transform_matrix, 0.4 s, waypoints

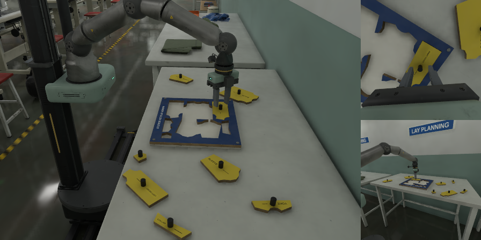R 671 -252 49, 0 0 -100, 83 56 0, 39. Base. Camera 588 -1271 541, -6 87 -49, 100 7 0
matrix: -0.558 0.830 -0.001 0.671 0.830 0.558 0.000 -0.252 0.001 -0.001 -1.000 0.049; gripper: 0.039
base: 0.000 0.000 0.000

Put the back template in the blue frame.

matrix: -0.558 0.830 -0.001 0.740 0.830 0.558 0.000 -0.121 0.001 -0.001 -1.000 0.062
